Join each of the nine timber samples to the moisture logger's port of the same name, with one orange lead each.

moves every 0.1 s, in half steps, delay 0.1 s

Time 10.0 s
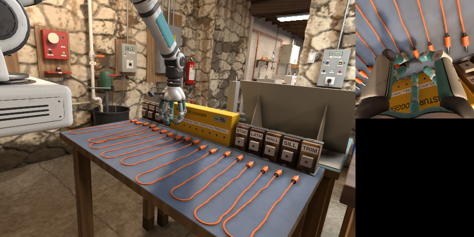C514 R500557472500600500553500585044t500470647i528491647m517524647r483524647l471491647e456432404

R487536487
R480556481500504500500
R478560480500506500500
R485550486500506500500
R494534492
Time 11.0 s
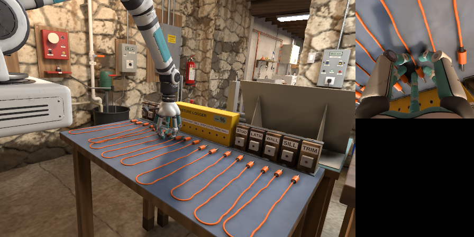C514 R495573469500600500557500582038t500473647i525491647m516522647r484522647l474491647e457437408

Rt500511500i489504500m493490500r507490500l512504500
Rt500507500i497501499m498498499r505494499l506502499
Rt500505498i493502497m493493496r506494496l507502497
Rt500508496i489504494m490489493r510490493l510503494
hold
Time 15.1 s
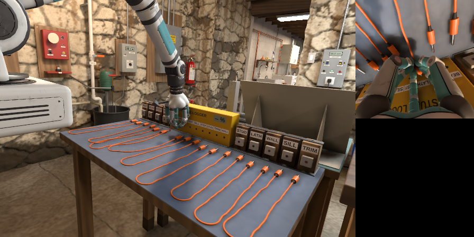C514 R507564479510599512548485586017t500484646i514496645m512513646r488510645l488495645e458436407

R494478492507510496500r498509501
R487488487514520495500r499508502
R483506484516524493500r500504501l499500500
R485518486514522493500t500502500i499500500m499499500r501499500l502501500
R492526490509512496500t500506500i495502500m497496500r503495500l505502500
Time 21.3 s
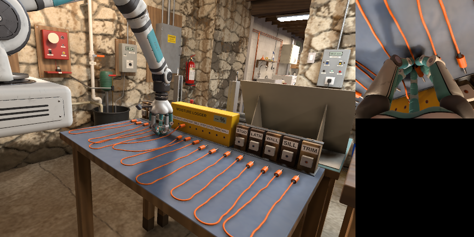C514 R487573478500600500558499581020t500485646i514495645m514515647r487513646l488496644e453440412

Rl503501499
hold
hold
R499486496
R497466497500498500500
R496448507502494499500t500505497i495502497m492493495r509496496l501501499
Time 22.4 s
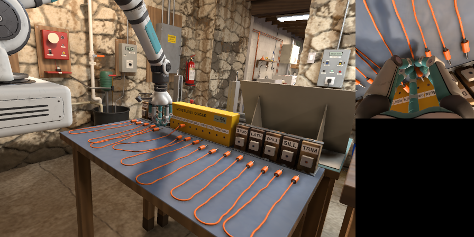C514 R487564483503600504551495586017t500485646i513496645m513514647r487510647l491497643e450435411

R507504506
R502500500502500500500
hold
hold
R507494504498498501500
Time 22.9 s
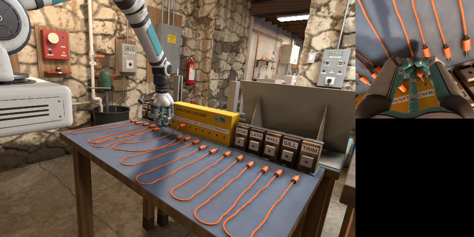C514 R489566485504600505549493587017t500485646i513496645m513514647r487510647l491497643e451437412

R512492511495498505500
R513496513
R512500509
R510496509
R510492509
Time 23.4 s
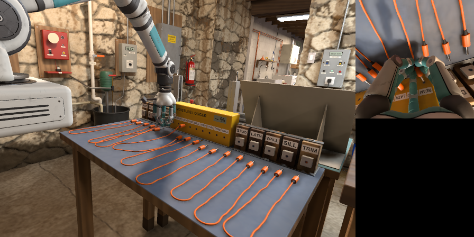C514 R491565488502600503549497587017t500485646i513496645m513514647r487510647l491497644e453441413

R510492509505500495500
R509494506511500490500
R507494504513500489500
R507494506513500489500i496501498m492493495r508497496
R505494505510500492500t500506497i495502498r509496496l502501499
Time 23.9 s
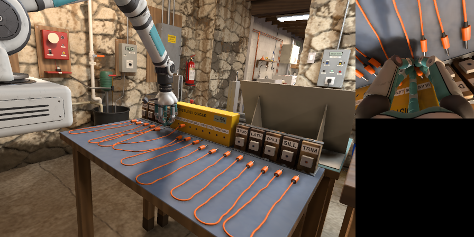C514 R494564490507599508548489587017t500485646i512496645m513513647r487509647l491496644e452440413

Rm491493495r508496496
Rt500506497m492495495r507497496
Rm492495496
hold
R500496498t500503498i500500499m495498497r505499498l497500501
R499494496t500497499i505498501m498502499r501504500l491499502
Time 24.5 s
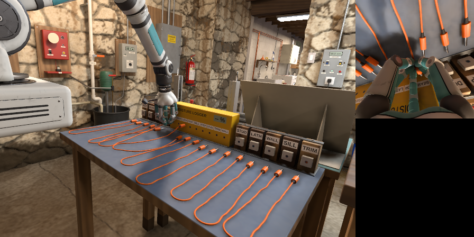C514 R494564491511599512548484587015t500485646i511496645m512511647r488509646l492496643e452438412

R499486496t500494500i509497502m501506500r498508501l488497503
R497478495t500493500i509497502m501506500r498508501l489498503
R492478492507510497500t500495501r498508501
R486488489514522495500r499507501l497499501
R483506484516526493500r500504500
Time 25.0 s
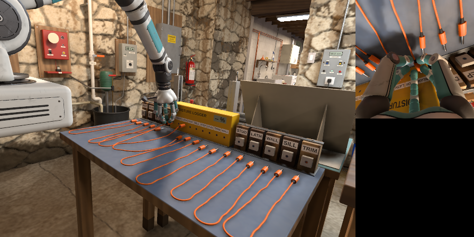C514 R493561491512598514550482585027t500478646i520494646m513517646r487516646l480494646e450435410

R485518486514522493500t500502500i498500500m499499500r501499500l502500500
R490526489507512496500t500506500i495501500m497496500r503494500l505502500
R495528495502504499500t500509500i492503500m495493500r505491500
R499518496t500505500i495502500m497496500r501498500l505502500
R500504498t500505500i495502500m497496500r500502500l505502500
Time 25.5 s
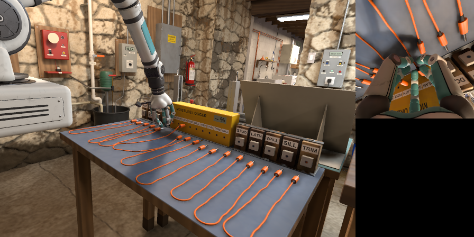C514 R491566488519596520561472574020t500483647i517494647m511515647r488515647l483495647e448433410

R502498499t500501500i497501499m498498499r503498499l503501499
R504496501t500505498i493502496m495494496r507493497l507502496
R505494503t500509495i488504493m491489492r510488493l512503493
R507494506t500512493i486504492m490487491r511487491l513504492
R510494509i489504494m490489492
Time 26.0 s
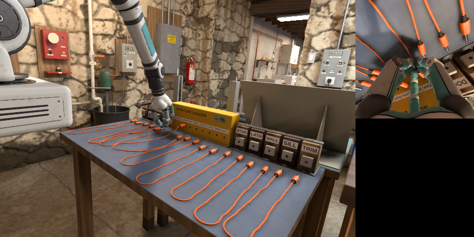C514 R491566489519596520561472574011t500486647i509497644m509510646r491509646l490496644e448434410

R512496511
R513496513i492504494
R517496516
R518494519
R520494519r510494494
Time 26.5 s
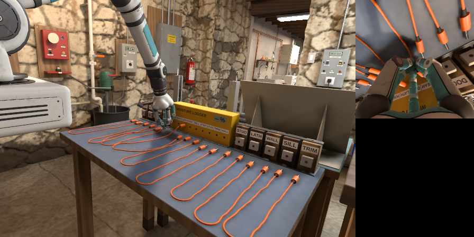C514 R493566491518596520561473574007t500486647i507495643m508506644r491505644l493494643e449436411

R517496516
R517494516
R517496516
hold
hold
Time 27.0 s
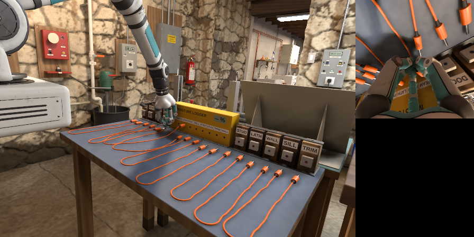C514 R495566493518596519561474574007t500484648i507493643m509503643r491502643l494492643e450438412

R505496505i492506495m492495495r507496496l506509495
R497498495t500507495i499504498m497501498r503502499l500506498
R496498493t500495498i511500502m504511502r495512502l488500502
R496496491t500486499i520497503m509518503r490518503l480497503
R494490490t500485500i522497504m508517503r491518503l479497504
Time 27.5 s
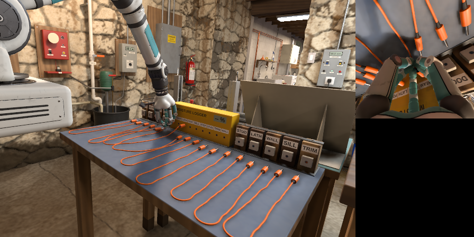C514 R494566492519596520561472574014t500482646i511493644m511509644r489508644l489493643e450436412

R491482488t500488501m507516503r493516503l486498503
R485474484t500496501i507499501m503509501r498508501l494500501
R482466481m501503500r500503500
R473460483496492501500t500501500m499499500r501500500
R467460492492478500500i499500500
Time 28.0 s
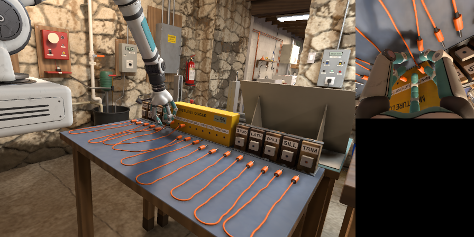C514 R491560489519596520561472575046t500469647i529490647m518526647r482525647l472491647e448431409

R464474512484456500500
R468488532479436501500
R469500544475422502500
R471502547476416505500
R471502545478416507500
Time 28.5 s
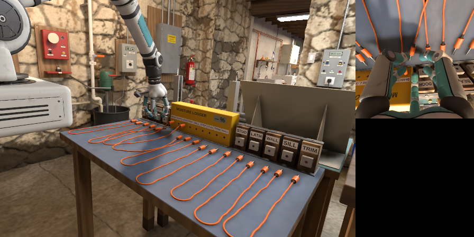C514 R481556495510599510514488598044t500470647i528490647m517524647r482525647l472491647e445432411

R474500541482422508500
R478500532488440507500
R487500520492460506500
R494498507497480503500
hold
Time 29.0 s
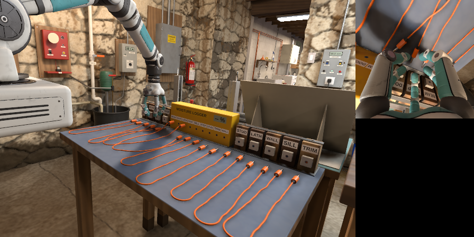C514 R476557504500600500461500592044t500470647i528490647m517524647r482525647l472491647e445445419

hold
hold
R496512491
R492526484
R484542474
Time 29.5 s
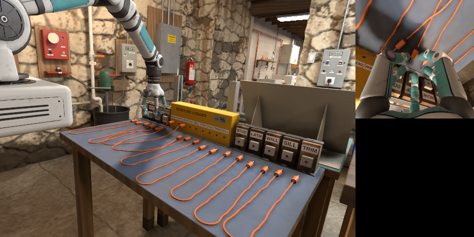C514 R475559503500600500460500592044t500470647i528490647m517524647r482525647l472491647e445445419

R480550471500502500500
R483546476
R490536483500502500500
R496526491
R499520496
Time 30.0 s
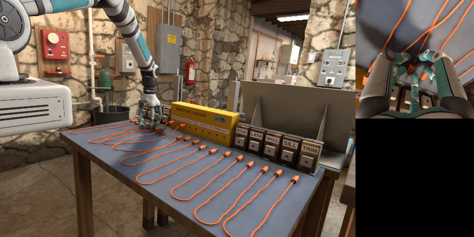C514 R471571498500600500461500592044t500470647i528490647m517524647r482525647l472491647e444446420

R500512498
R500508498t500502500i498501500m499498500r501498500l502500500
Rt500505500i495502500m497495500r503496500l505501500
Rt500509500i491503500m495493500r505493500l508503500
Rt500510500i489504500m493491500r507491500l510503500
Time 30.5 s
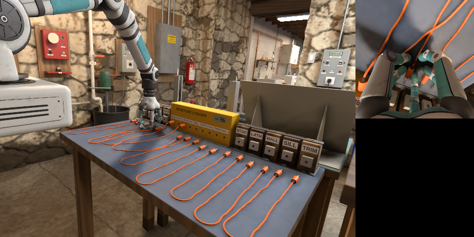C514 R471573498500600500461500592039t500473647i526491647m516522647r484522647l474491647e444448421

Rt500511500i488504500m493490500r507490500l511504500
Rt500507500i494502499m496495499r505493499l502501499
Rt500505498i493502496m496494496r504492496l508504496
Rt500507496i489504493m494492494r507488493l514506493
R497504493i490503495r506488494l514507494
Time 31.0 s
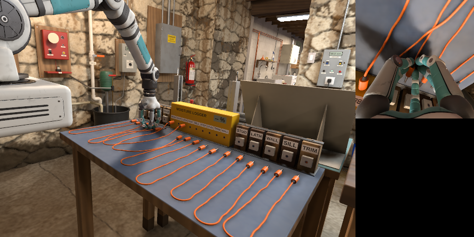C514 R472573498500600500461500592016t500485646i515495646m508511645r491517647l481491647e444448421

Rm496495498
hold
hold
R496486491
R495468485
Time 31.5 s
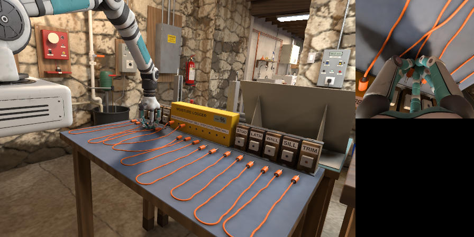C514 R471573498500600500461500592009t500488645i514496646m505506643r494516646l483492647e444448421

R506448473502502500500
R523442454502504499500
R548456433503504497500
R568478421505506497500
R575494425505506497500
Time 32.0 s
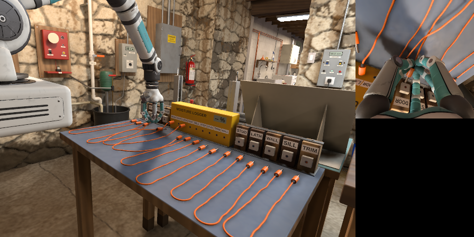C514 R478562487502600502464499593008t500488645i514496646m505506643r494515646l483492647e445436414

R569502440505506497500
R554510472503506497500
R540516497503506497500
R524516510
R516510510501502496500
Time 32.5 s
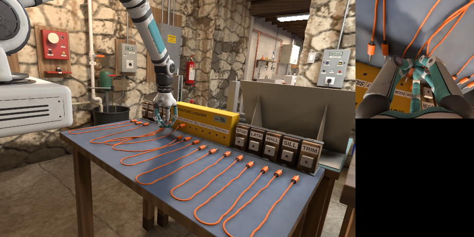C514 R493565478504600506469496595008t500488645i514496646m505506643r494515646l483492647e453433408

R507504504
R502500500
R500498498502500500500
hold
hold
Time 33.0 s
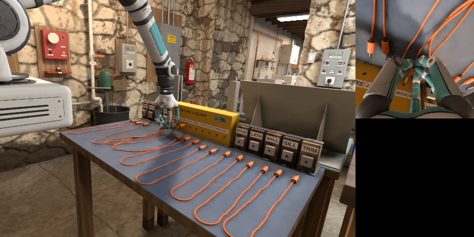C514 R494566480506600506469496595008t500488645i514496646m505506643r494515646l483492647e453435409

R506494508495502505500
R513492515489504510500
R515496516492504508500
R512498511
R510494509
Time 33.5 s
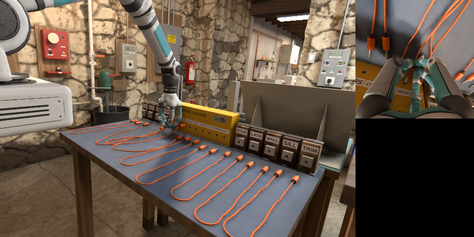C514 R497565482501600501472499596008t500488645i514496646m505506643r495515646l483492647e456440411

R510492509
R509494506505500495500
R507494506511500490500
R505492503513500487500
R505494503513500489500
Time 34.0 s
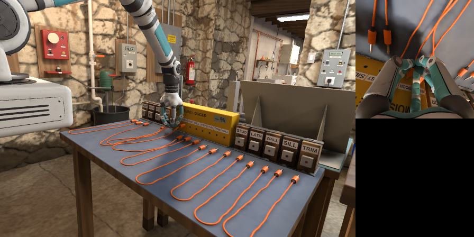C514 R499564485505600506472496596007t500488644i514496646m504505643r495515646l485492647e456440411

R505496503510500492500t500502500i492502496m500501500r500492497l508506496
Rt500501500l507505496
R502496500
Rm499500500r500492497
Rr501493497l507506496
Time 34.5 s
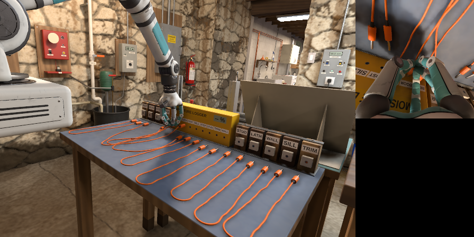C514 R500564486510599511471492596006t500489644i513497646m504505642r495514646l486492646e455437410

R499498498t500498500i496500498m502503501r499495498l504505497
R499496496t500493502i503498500m506508503r496500500l498503499
R499486496t500489502i507497501m508512504r493504501l493501500
R499476496500498500500i508497501r493504501l493501500
R493480488504488493500t500495501r493503501
R488490481509480488500m502503501r494503501
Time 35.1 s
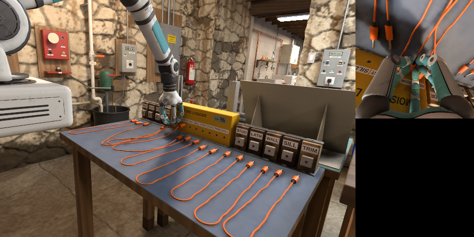C514 R499562485510599511471492595022t500480646i518494646m511515646r491516646l481493646e454436409

R487506478509478486500r497501500
R488518481509480486500t500502500i498500500m499499500r501499500l501500500
R493528488506488491500t500505500i495502500m497496500r505495500l504501500
R497526495t500505500i492503500r507493500l508503500
R500518498t500505500i495501500m497496500r504496500
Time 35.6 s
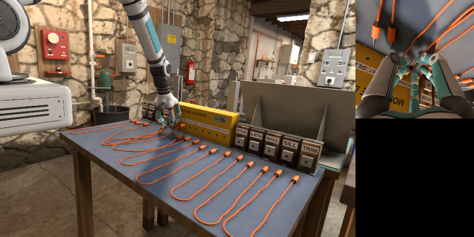C514 R497564482518596521455490589025t500480647i519494647m512516646r487517647l480493646e451431406

Rt500505500i495501500m497496500r503495500
R500498498t500505500m497496500l499500500
R500494498t500503498i495502498m498496498r503494497l505502498
R504494501t500507496i489504494m494492494r507489493l512504494
R509494506t500510495i483506491m492488492r510485490l518506491
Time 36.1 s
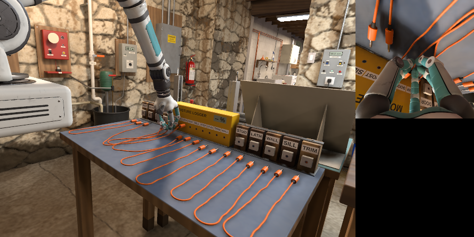C514 R497566482518596521455490588011t500488646i514495647m508511646r492512648l485494647e452432407

R510496509t500509496i483506490m492490493l516507491
R512494511t500507496
R515494514
R519494517t500505497i487505492m495496497r505488494l511506494
R518496519i488504493m496497497r504489494l510506494
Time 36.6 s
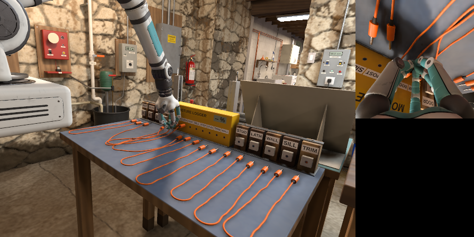C514 R499566484518596520455490589002t500491645i512496647m505504643r496510646l490494646e453433408

R518496519t500505497
R518494519t500504498i489504494m497498498r503490495l509505495
R520494519t500503498i490504494m497500499r502491496l507505496
R518492519r500492496
Rt500503498i490505494r499493497l505505496
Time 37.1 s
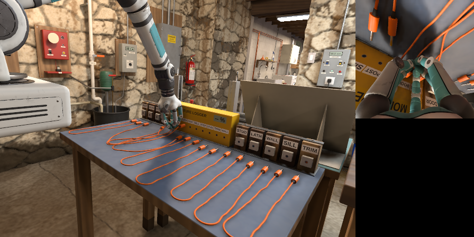C514 R501566486517597519455491589003t500490646i513494648m507503643r499509645l490493646e454436409

R517494516m496502500l505506497
Rt500505498i488506493m494500499r500492497l507506496
R515494514t500506497m495499498r501493496l508506495
R507496506t500500499i493504495m499504500r497498498l501504497
R497498497t500489501i505500498m506513503r490508501l490500500
R495498495t500482501i514497499m510519504r486514502l482498501
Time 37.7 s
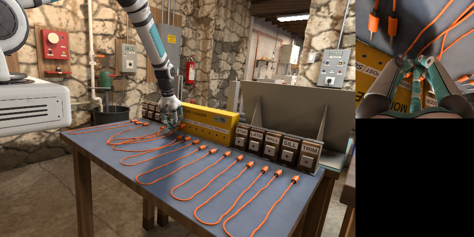C514 R501566486518596520455490589005t500489645i514494647m508504643r498511645l490493645e454436409

R496496493t500483502i515497500m510519504r486513502
R494490490i515496501m506512502r487511502l484498502
R491482488t500496500i512497500
R488474483i504499500r497501500l497499500
R484468482i499500500m500501500r500499500
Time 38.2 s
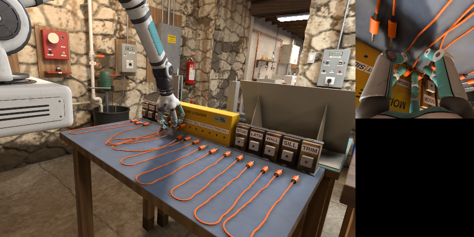C514 R499564484518596521455490589045t500470647i531490646m518524647r482525647l470490647e453433408

R471462485495502503500l501500500
R458460496492502508500i497501500
R446468522487504513500
R438482545484506517500
R435494559481506518500
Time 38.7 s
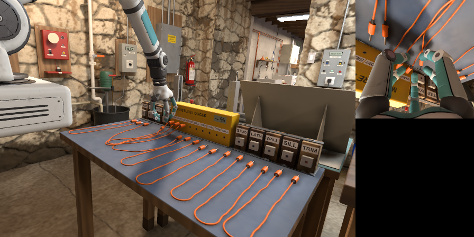C514 R488556485512598513457493590044t500470647i529491646m518524647r482524647l471490647e448427406

R439498560481506518500
R454498549486504515500
R468498532491502510500
R485496513
hold
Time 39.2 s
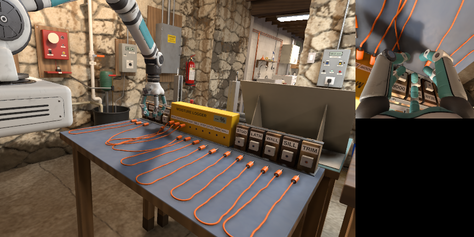C514 R475556498500600500461500592044t500470647i528491646m518524647r482524647l471490647e445439416

hold
hold
R514500485500502500500
R532500470
R555500449500502500500
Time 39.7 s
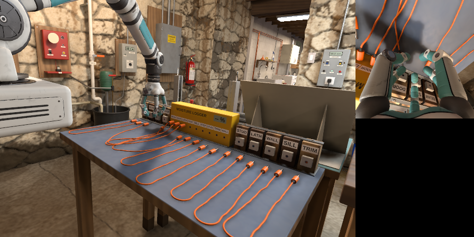C514 R477556496500600500462500593044t500470647i528491646m518524647r482524647l471490647e445439416

R574500431500502500500
R585500419500504500500
R588502416500504500500
R585502417500504500500
R579502424500504500500
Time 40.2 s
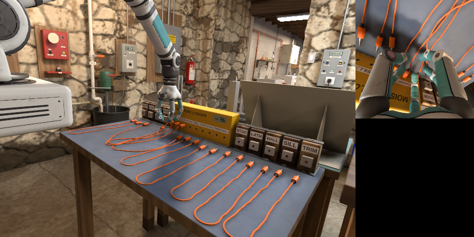C514 R497557477500600500465500594044t500470647i528491646m518524647r482524647l471490647e454434408

R561500440
R540500460
R519498480
hold
hold
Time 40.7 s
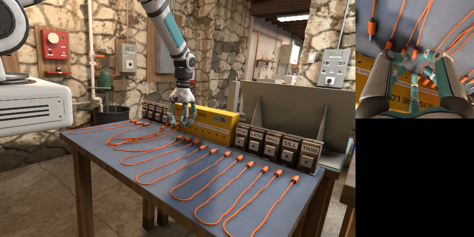C514 R509557466499600500466500594044t500470647i528491646m518524647r482524647l471490647e461432402

hold
hold
R492516492500502500500
R483536484500504500500
R474554478500506500500
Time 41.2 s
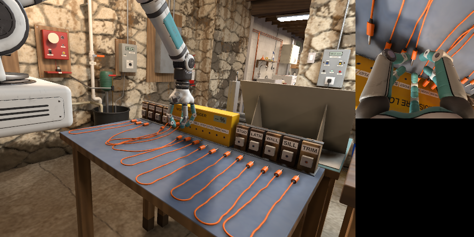C514 R508560466499600500467500594044t500470647i528491646m518524647r482524647l471490647e461432402

R475560476500508498500
R482550481
R492534490502504500500
R499520498
R500512498t500502500i499500500m499498500r501499500l502501500
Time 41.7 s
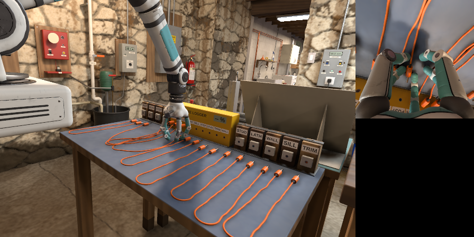C514 R504572462500600500472500596044t500470647i528491646m518524647r482524647l471490647e461436404

R500506498t500505500i496501500m497495500r504496500l505502500
Rt500508500i493502500m495493500r505493500l508503500
Rt500511500i490503500m493491500r507491500l510504500
Rt500511500i489504500m493491500r507490500l503501500
Rt500510500i489504500r507490500l498500500
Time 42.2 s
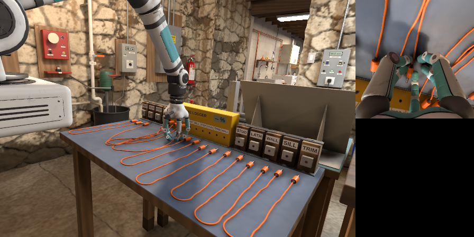C514 R504573463500600501472499596027t500480647i521493647m513517647r487519648l478491647e462437405

R496506493498500501500t500503498i495502498m496495497r504493497l507504497
Rt500507497i491503495m494492495r507489494l515507495
Rt500507496i491502494m494492495r506489493l517507494
Ri493502496r504490495
R497504495l512506495
